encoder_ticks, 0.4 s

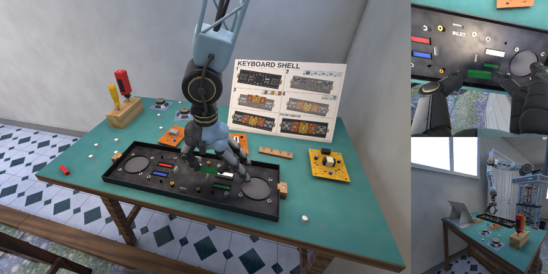R joints 42 72 13 122 27 -18 7, 461 -198 90, 8 3 -100, 32 -95 0, 51, tips 0 -38 176, 30 111 167, 0 36 178, -30 111 167. Torso joints 910. Base. Camera 87 -413 523, 69 41 -60, 48 -88 -4
2526,2866,2192,3431,2352,1848,2129,51,0,-38,176,30,111,167,0,36,178,-30,111,167,910,0,0,2048

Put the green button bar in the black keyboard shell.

2539,2913,2172,3353,2343,1880,2108,36,0,-36,175,30,111,168,0,32,177,-30,111,168,909,0,0,2048
